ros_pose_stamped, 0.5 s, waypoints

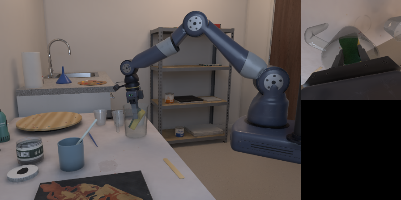R 597 147 100, -11 -5 -99, 45 -89 0, 44. Camera -12 1022 390, 51 -84 -20, -86 -52 -1
pose: {position: {x: 0.5968, y: 0.1474, z: 0.0999}, orientation: {x: 0.971, y: 0.232, z: -0.058, w: 0.014}}
gripper: {position: 0.0435}

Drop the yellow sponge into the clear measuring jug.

pose: {position: {x: 0.5969, y: 0.1471, z: 0.0866}, orientation: {x: 0.971, y: 0.232, z: -0.058, w: 0.014}}
gripper: {position: 0.0675}
